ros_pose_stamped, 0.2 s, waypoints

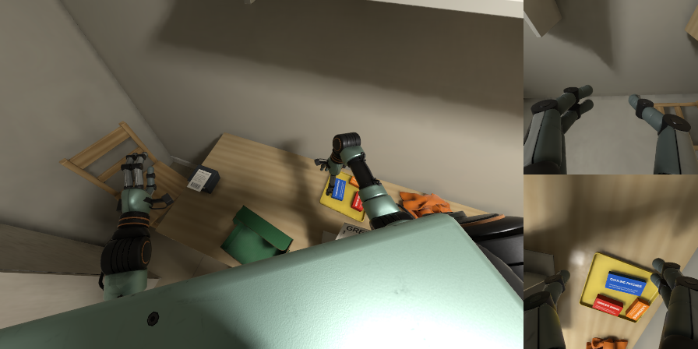R 445 -402 149, -7 2 -100, 95 -32 -7, 117, tips 0 -68 146, 12 66 146, -12 66 146. L 470 235 451, 100 -7 4, 4 10 -99, 50, tips 0 34 146, 12 -33 146, -12 -33 146. Base. Camera 119 -17 858, 51 -12 -85, -23 -97 0
right_pose: {position: {x: 0.4449, y: -0.4023, z: 0.1488}, orientation: {x: -0.811, y: -0.584, z: 0.022, w: 0.029}}
right_gripper: {position: 0.1170}
right_thumb: {thumb_x: 0.0000, thumb_y: -0.0681, thumb_z: 0.1456}
right_index: {index_x: 0.0115, index_y: 0.0661, index_z: 0.1465}
right_middle: {middle_x: -0.0115, middle_y: 0.0660, middle_z: 0.1465}
left_pose: {position: {x: 0.4705, y: 0.2346, z: 0.4510}, orientation: {x: -0.447, y: 0.531, z: -0.500, w: 0.517}}
left_gripper: {position: 0.0501}
left_thumb: {thumb_x: 0.0000, thumb_y: 0.0343, thumb_z: 0.1456}
left_index: {index_x: 0.0115, index_y: -0.0331, index_z: 0.1465}
left_middle: {middle_x: -0.0115, middle_y: -0.0326, middle_z: 0.1462}
base: {forward: 0.0000, left: 0.0000, turn_left: 0.000}

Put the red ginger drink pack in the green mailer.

right_pose: {position: {x: 0.4200, y: -0.4574, z: 0.1308}, orientation: {x: -0.849, y: -0.523, z: 0.075, w: 0.001}}
right_gripper: {position: 0.1171}
right_thumb: {thumb_x: 0.0000, thumb_y: -0.0675, thumb_z: 0.1458}
right_index: {index_x: 0.0115, index_y: 0.0659, index_z: 0.1471}
right_middle: {middle_x: -0.0115, middle_y: 0.0661, middle_z: 0.1462}
left_pose: {position: {x: 0.4707, y: 0.2348, z: 0.4509}, orientation: {x: -0.447, y: 0.531, z: -0.500, w: 0.517}}
left_gripper: {position: 0.0506}
left_index: {index_x: 0.0115, index_y: -0.0334, index_z: 0.1464}
left_middle: {middle_x: -0.0115, middle_y: -0.0327, middle_z: 0.1462}
base: {forward: 0.0000, left: 0.0002, turn_left: 0.000}
